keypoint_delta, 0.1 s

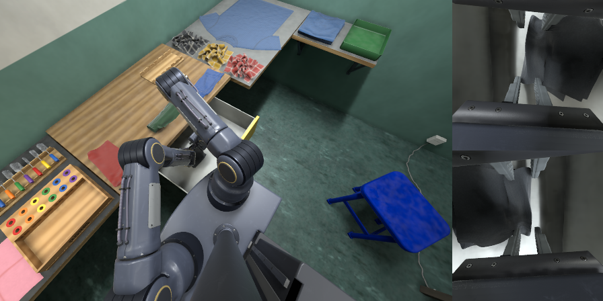R -207 880 429, -48 85 21, -71 -52 48, 26. L -264 877 344, -37 86 36, 71 51 -48, 26. Base. Head -55 66. Camera 1533, 0 91 40, 100 0 0

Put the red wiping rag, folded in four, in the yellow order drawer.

R503494498 L503494498499499501499499501 E501500
